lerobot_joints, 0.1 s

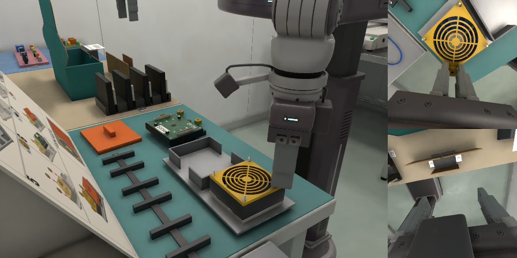R joints 43 11 41 94 0 34 -43, 322 -433 1059, 0 0 -100, 0 -100 0, 94. L joints 28 46 27 91 1 16 101, 403 369 917, 1 0 -100, -76 -65 -1, 17. Torso joints 841. Base. Camera 699 618 1173, -46 -77 -45, -85 52 -2
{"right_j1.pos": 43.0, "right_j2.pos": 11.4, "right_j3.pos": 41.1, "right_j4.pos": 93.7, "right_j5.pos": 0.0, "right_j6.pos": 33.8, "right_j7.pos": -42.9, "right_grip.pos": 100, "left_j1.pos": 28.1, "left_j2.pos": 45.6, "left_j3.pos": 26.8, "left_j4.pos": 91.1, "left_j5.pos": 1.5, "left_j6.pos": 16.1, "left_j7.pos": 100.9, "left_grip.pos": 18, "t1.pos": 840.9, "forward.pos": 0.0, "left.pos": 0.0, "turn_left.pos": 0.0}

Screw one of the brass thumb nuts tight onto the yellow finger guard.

{"right_j1.pos": 42.9, "right_j2.pos": 11.4, "right_j3.pos": 41.1, "right_j4.pos": 93.7, "right_j5.pos": -0.1, "right_j6.pos": 33.8, "right_j7.pos": -42.9, "right_grip.pos": 100, "left_j1.pos": 28.3, "left_j2.pos": 45.5, "left_j3.pos": 27.4, "left_j4.pos": 90.3, "left_j5.pos": 3.2, "left_j6.pos": 16.3, "left_j7.pos": 67.5, "left_grip.pos": 10, "t1.pos": 840.7, "forward.pos": 0.0, "left.pos": -0.1, "turn_left.pos": 0.0}
